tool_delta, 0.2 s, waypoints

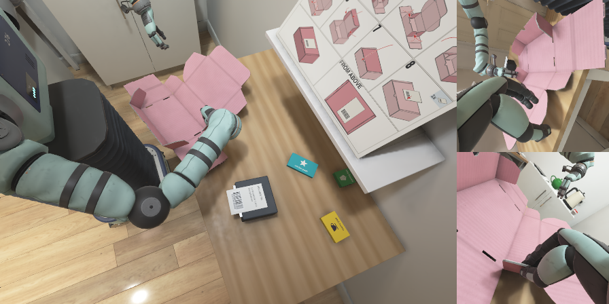R -69 698 408, -5 99 12, -44 -13 89, 0, tips 13 29 103, 18 37 104, 3 46 102. L -246 628 727, 45 89 10, -20 -1 98, 37, tips 12 -15 104, 18 -64 105, 4 -65 105. Base. Camera 1506, 1 92 39, 100 -1 0

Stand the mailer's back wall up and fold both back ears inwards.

R510498500500482489500t507522490i497483490m501497498 L530484494506492512501t500500500i500500500m500500500 B500500500
